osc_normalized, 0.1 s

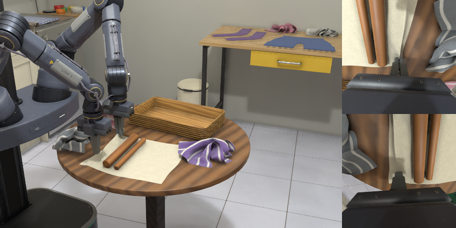R 452 -84 41, 0 0 -100, 100 7 0, 0. L 442 79 42, 0 0 -100, -100 -6 0, 2. Camera 1275 -1134 731, -42 82 -39, 89 45 0

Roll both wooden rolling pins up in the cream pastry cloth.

[0.000, 0.000, 0.000, 0.000, 0.000, 0.000, 0.93, 0.000, 0.000, 0.004, 0.000, 0.000, 0.000, 0.99]
